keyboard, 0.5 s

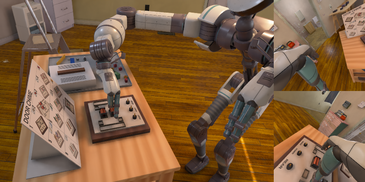R -79 653 817, 0 100 0, 29 0 -96, 84, tips 21 -14 152, 22 127 153, 9 55 93. L 325 437 494, 0 100 0, 72 0 70, 119, tips 22 14 152, 30 -130 154, 6 -130 154. Base. Camera 732, 3 57 82, 100 -5 0

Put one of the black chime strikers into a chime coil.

R> a10 r13 w24 e4 x15 thumb 0 13 1 index 0 -11 2
